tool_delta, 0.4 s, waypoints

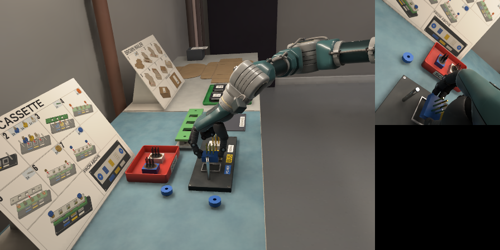R 23 408 701, 0 100 0, -98 0 21, 39, tips 15 19 124, 23 73 125, 6 73 125, -10 43 56, -22 42 51. Base. Camera 1325, -4 42 91, 100 9 0

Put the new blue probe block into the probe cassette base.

R501500518500500500485t501517497i499492499m500492498r500500500l500500500 B500500500
